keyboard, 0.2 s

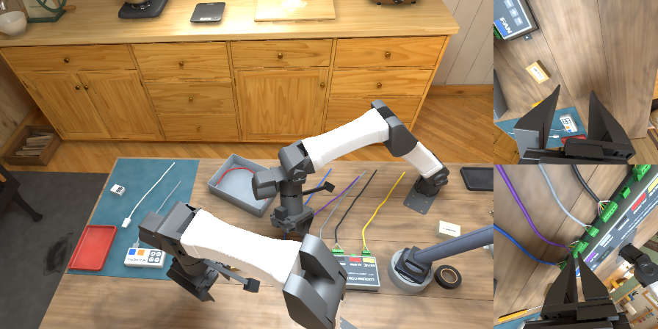R 96 821 439, 4 87 -49, 67 -38 -64, 8. L -119 730 263, 0 100 4, -57 3 -82, 53. Camera 880, -6 76 65, 100 8 0

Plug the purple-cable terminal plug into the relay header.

R> w3 k2 q10 j7 z36
